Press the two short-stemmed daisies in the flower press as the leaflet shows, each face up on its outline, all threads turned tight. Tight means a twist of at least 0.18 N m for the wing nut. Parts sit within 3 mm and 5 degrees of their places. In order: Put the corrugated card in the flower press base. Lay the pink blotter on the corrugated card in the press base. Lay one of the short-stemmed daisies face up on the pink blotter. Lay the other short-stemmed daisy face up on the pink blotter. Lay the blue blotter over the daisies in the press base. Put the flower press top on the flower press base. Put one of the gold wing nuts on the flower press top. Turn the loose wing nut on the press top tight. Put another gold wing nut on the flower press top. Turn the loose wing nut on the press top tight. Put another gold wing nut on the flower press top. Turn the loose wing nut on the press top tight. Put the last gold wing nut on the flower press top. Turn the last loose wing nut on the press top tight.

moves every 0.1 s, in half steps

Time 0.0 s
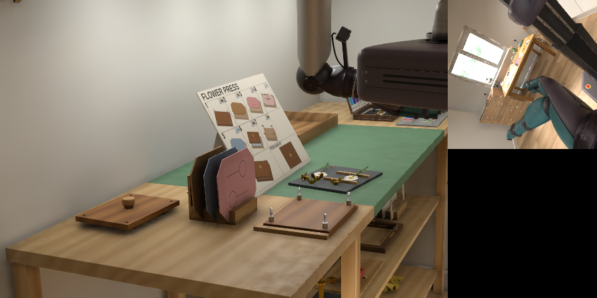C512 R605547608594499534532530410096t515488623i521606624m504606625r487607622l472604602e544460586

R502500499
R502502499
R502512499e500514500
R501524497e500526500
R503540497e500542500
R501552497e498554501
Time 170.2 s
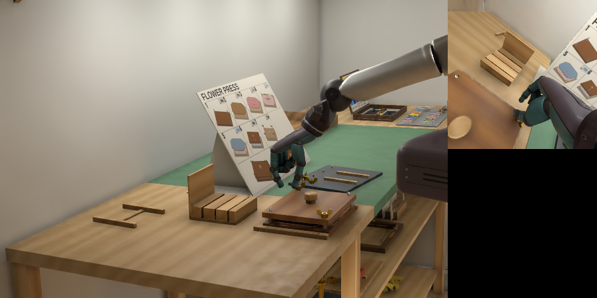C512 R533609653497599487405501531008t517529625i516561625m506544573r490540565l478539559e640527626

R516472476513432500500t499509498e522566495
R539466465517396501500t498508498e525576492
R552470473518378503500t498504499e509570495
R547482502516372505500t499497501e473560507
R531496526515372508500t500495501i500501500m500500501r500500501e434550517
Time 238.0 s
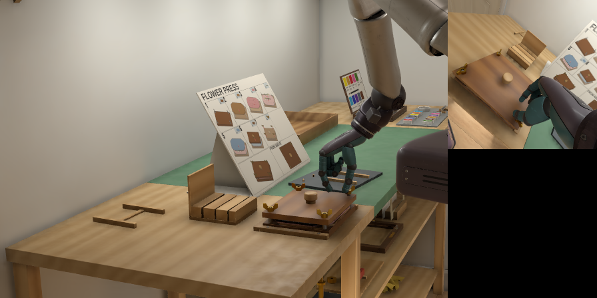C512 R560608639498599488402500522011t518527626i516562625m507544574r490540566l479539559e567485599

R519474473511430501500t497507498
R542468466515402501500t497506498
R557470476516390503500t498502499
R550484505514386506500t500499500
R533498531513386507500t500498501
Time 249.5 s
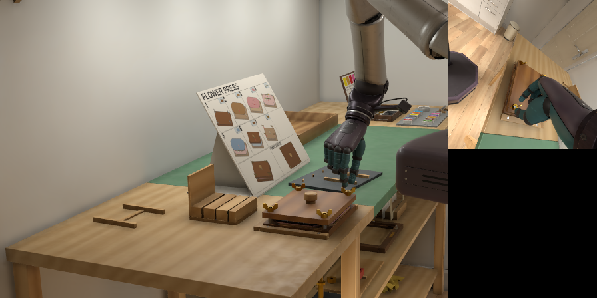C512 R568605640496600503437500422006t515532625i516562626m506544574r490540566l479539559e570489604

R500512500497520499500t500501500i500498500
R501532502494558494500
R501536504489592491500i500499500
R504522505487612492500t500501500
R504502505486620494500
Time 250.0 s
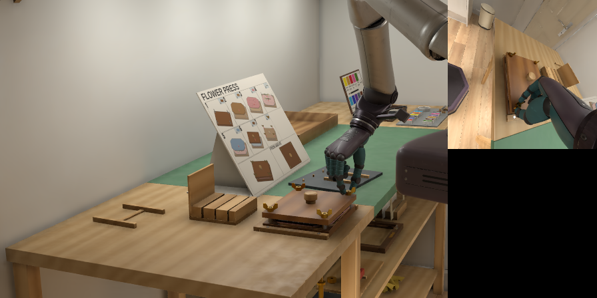C512 R567610640501600498411500454005t515532625i516561626m506544574r490540566l479539559e571490605

R507492502484622497500
R499492492485606499500t500498500i499501500
R486496477490576501500i499501499
R469498476494546502500
R455500489496530501500t503500500
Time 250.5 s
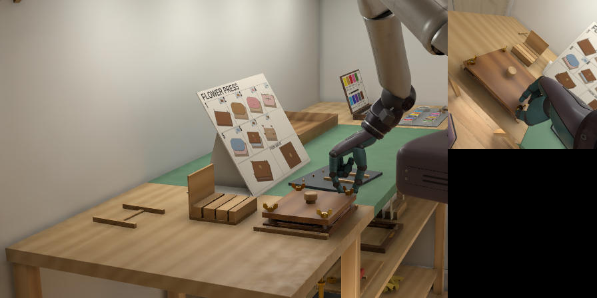C512 R566609638498599489402500520008t512529625i515562625m506544574r490540566l479539559e572484602

R454500508496524501500t504502499
R465500524496522501500t505505499
R486492515501496502500t503509498
R505480488508452499500t500510498
R527470466515410500500t499509498
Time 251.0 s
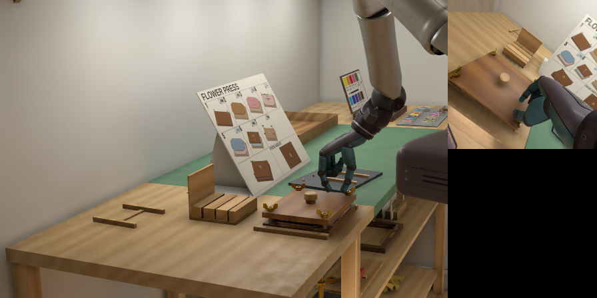C512 R561608640497599488403500525008t518530624i515562625m506544574r490540566l479539559e571483600

R547468464517384501500t498507499
R552476486518374503500t498501500
R543490518516372505500t498497501
R523506533515372508500
R503516524512372511500
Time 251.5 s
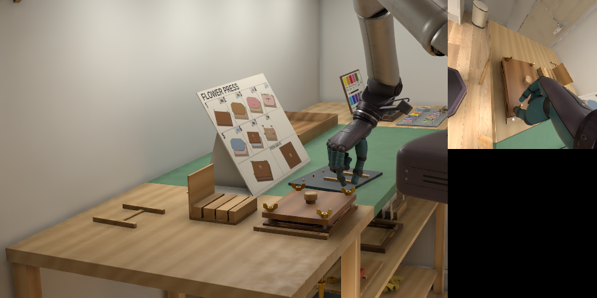C512 R568605639500600501417500444005t515533624i515562625m506544574r490540566l479539559e571486603

R494524508507418508500t500502500i500499500
R496532495500500500500t501507499i501495499m500500498r500500499l500500499
R501526496491576492500t500502500i500499500m499500500r500500501l500500501
R504512501486622488500t500505499i500496499m500500499r500500499l500500499e521480500
R506498505482638491500t500497501i499501501m500500501r500500501l500500501
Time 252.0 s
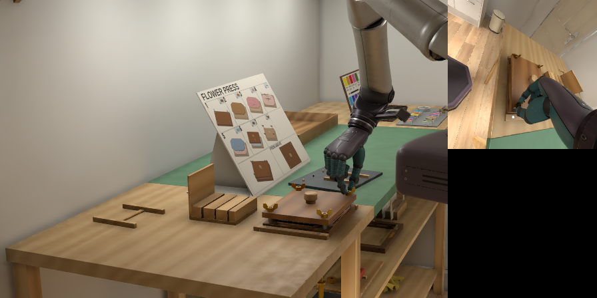C512 R568609640500600500417500444001t514535624i516560625m506544573r490540566l479539559e571490606

R505496503481644493500
R499496492483624499500t501494501i499502501
R489498478487588500500t501495500
R472498477492552502500t502496500i500502500
R455500489496532501500i500501500
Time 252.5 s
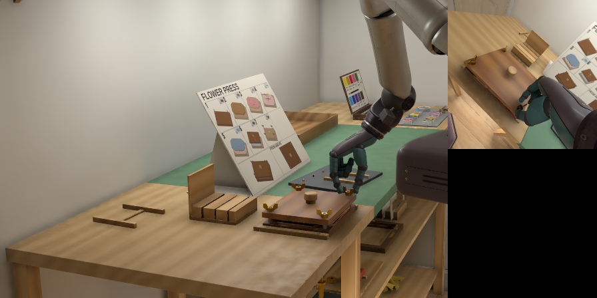C512 R566609638498599488402500520010t513528625i515562626m506544574r490540566l478539560e574483602

R452500509498524501500
R465500524498524501500t504504499
R486492515501498502500t503508499i500499500
R505478488506452500500t500510498
R526468469515408500500t498510498
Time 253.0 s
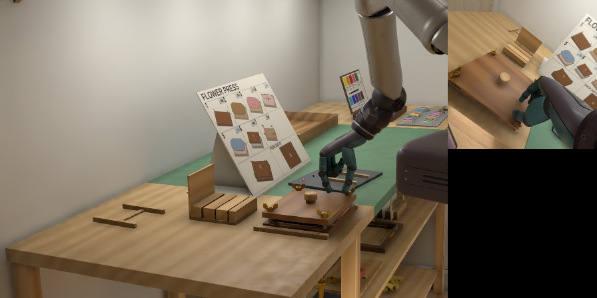C512 R561609639497599488403500525011t519527625i515562626m506544574r490540566l478539560e572483601

R545466465517384501500t497508498
R552476486518374503500t498503500
R543492516516372505500t499499501
R522506531515372508500t499497501
R503516524512372511500
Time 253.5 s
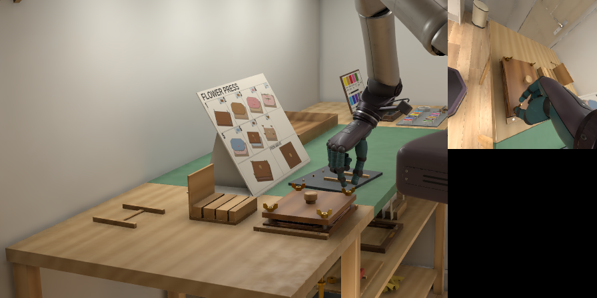C512 R568605639500600501417500444005t515533624i515562626m506544574r490540566l478539560e573486604

R494524508507418508500t499500500i500499500
R495532497498500501500t500501500
R501526496491578492500
R505512503486622490500
R506496505482638491500i500498499
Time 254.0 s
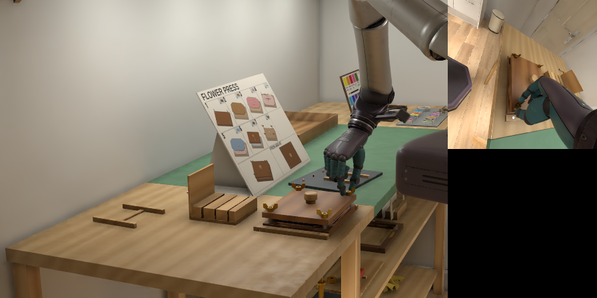C512 R567610640500600499416500445005t514532624i515562626m506544574r490540566l478539560e572490606

R507492502481642493500
R499494492484618497500t501499500i500500499
R484498476491574499500
R468500472496534501500t501499500
R460500481
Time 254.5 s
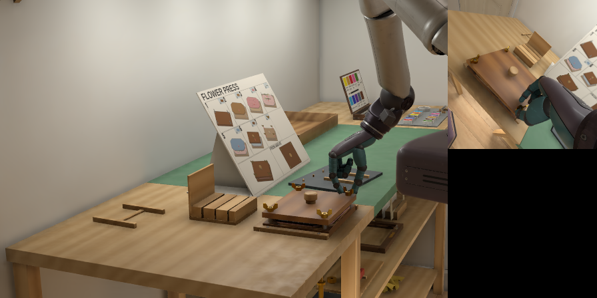C512 R566609638499599489401501515008t512529625i516562625m506544574r490540566l478539560e573484602

R474492489501476502500t504502499
R497480490504428501500t504504499
R520470490507386502500t503506499
R537468490507362502500t501506499
R540478500505352503500
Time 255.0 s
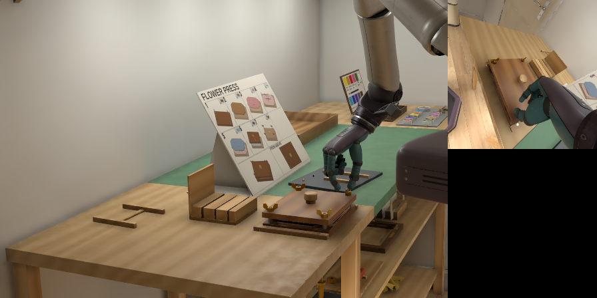C512 R565606636502600493406500467006t517531624i516562625m506544574r490540566l478539560e572485602

R531494513505350503500t499500500
R517504522504348505500t498499500
R501504523502348506500
R492500515500350506500
R495498504500350506500e408546449
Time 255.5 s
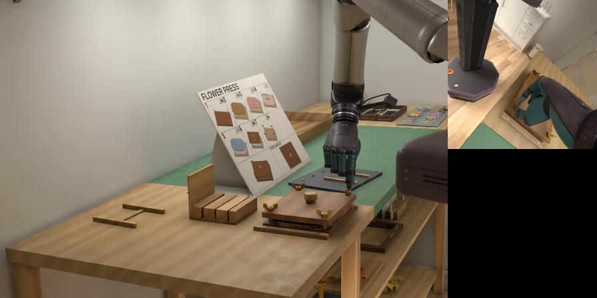C512 R568606640502600500482500402006t515532624i516562625m506544574r490540566l478539560e565494604

R499498498497374505500e400546435
R501496496498418501500
hold
hold
hold
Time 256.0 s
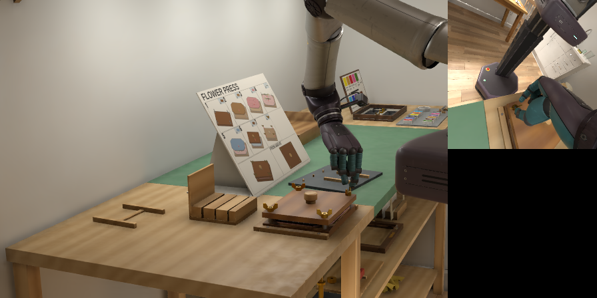C512 R568605639501600500537500407006t515531624i516562625m506544574r490540566l478539560e552499595

hold
R501520502
R501538504500502500500t500504500i500497500
R501536504500514500500
R501518502501532502500t500504500i500497500
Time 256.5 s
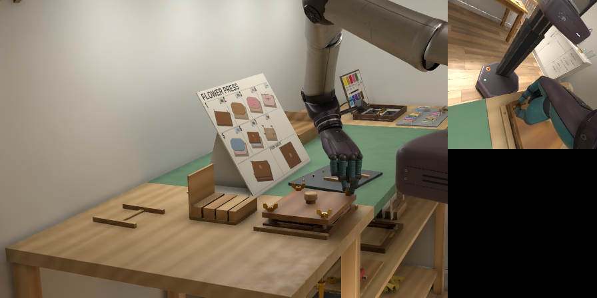C512 R568610640501600500536500407003t515534624i516560625m506544574r490540566l478539560e552503597

R502502499501566502500t500499500i500501500
R501500497501598502500t500502499i501495498r500500499l501500499
R502500499500628500500t501507498i502491497m500500497r500500497l501500497
R502498499501644502500t502511497i502490497
R502498499501652502500i501490497m500500497r500500497l501500497
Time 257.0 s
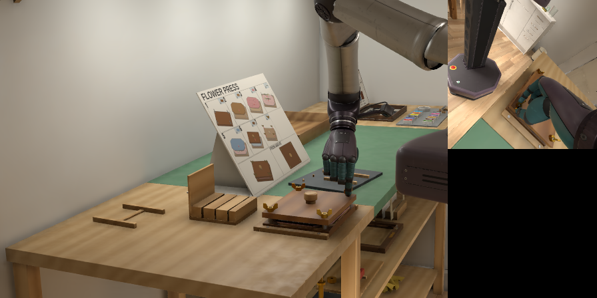C512 R568610640501600500469501405002t514534624i517559625m506544572r490540564l479539557e559501603

R503498497501656502500m500500497r500500497l501500497
R501498496501656502500m500500497r500500497
R499498496501656502500t505509498i501493498m500500497r500500497l500500498
R497498497501656502500t507511497i501492498m500500497r500500497l500500498
R497498499500648500500t509512497m500500497l500500498
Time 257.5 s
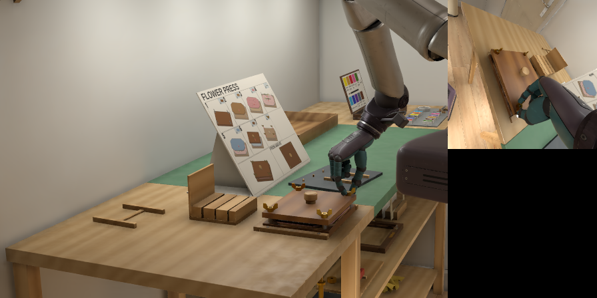C512 R567610639500600500401500486002t509534624i517557625m506544567r491540559l479539554e566490602

R499498498500608500500t507512497i500491497m500500497r499501498l500501498
Rm500500497
hold
Rt512512498m500501498r500501499l500501499
R502498499
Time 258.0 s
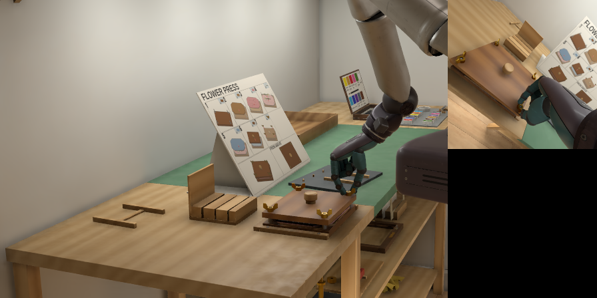C512 R567610639500600499405500532000t503535623i517556624m506544563r490541557l479540552e566485597

R502498499502502499500
Rr500501499l500501499
hold
R501498502502476499500
R503498503500430500500
R504498505500394500500t512510499i500493498m500500501r500501500l500500501
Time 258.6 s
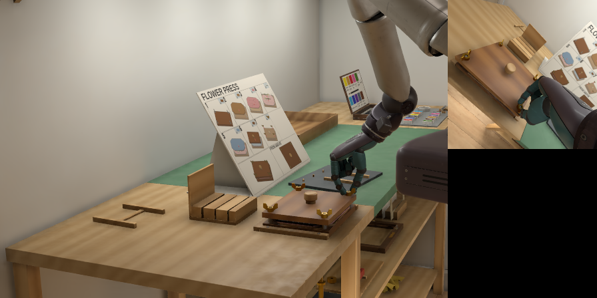C512 R567610639500600500402500519001t505535623i517556624m506545563r490542556l478542550e566486599

R506498505500380500500t511504500i500499500m500498503r500500503e496548533
R505498503500402500500t508498500i499505500m500498509r500498508l501498505
R504500501498440501500t506496500i499507500m500499506l501497508
R504496499498472501500t503495500i498506500m500500504r500499503
R504488499i499505501m500500502r500500502
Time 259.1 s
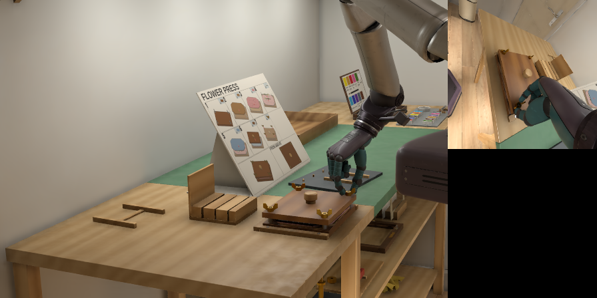C512 R567610640500600500408500460007t515531624i516563625m507543570r490540563l479539558e565492603

R503474497t500499500i499501500m500500502r500500502
R501462497m500500502l500500501
R501448497500502500500t500497500i500503500m500500502r500500502
R502436499501504502500m500500502
R505424503499514509500t500488500i500512500
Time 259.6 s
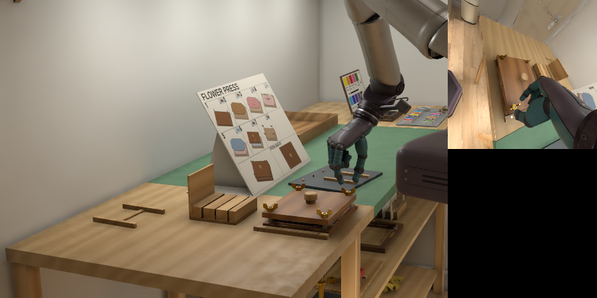C512 R568602640500600500408500460012t515527624i515567625m507543573r490540566l478539560e566487600

R508416506498528521500t500487500i500513500
R514414510496544533500
R514416512496554539500
R517420514495558544500
R515422514496560545500
